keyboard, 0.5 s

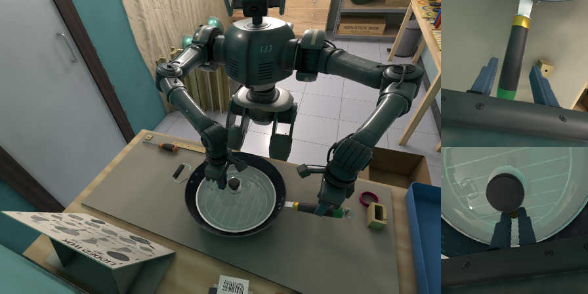R -57 643 485, 2 100 -2, -38 -2 -92, 12. L 223 604 366, -11 99 6, 39 -1 92, 49. Base. Camera 748, -7 69 72, 100 10 0

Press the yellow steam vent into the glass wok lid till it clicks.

R> d4 r19 s1 x12
